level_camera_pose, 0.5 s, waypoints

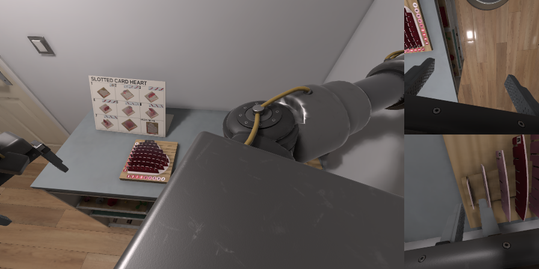R 487 644 439, 0 100 0, 8 0 100, 24. L -344 337 140, 0 100 0, -41 0 -91, 110. Base. Head -66 49. Camera 731, 0 75 66, 100 0 0
R622661360500600500508500600024 L414584285500600500459500409110 B500500500 E500500

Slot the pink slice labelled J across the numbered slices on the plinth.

R622669360500600500508500600024
